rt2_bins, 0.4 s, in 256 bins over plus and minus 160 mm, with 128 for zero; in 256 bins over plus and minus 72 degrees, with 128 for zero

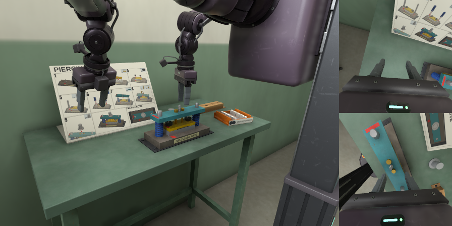R 377 -5 153, -1 0 -100, 91 -42 -1, 52. L 438 345 183, 34 2 -94, 7 -100 1, 60. Base. Camera -177 614 391, 67 -66 -34, -69 -72 4

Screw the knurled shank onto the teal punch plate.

0 179 97 126 128 127 139 135 128 128 128 128 128 128 116 128 128 128
